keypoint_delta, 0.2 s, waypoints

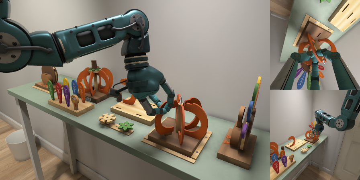R 80 259 498, 51 82 26, 44 -51 74, 0, tips 0 -6 150, 11 6 152, -5 3 151. Base. Camera 381, 0 37 93, 100 1 0

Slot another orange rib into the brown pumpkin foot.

R500507501492509485508492511t500516490i475485481m523487482 B500500500
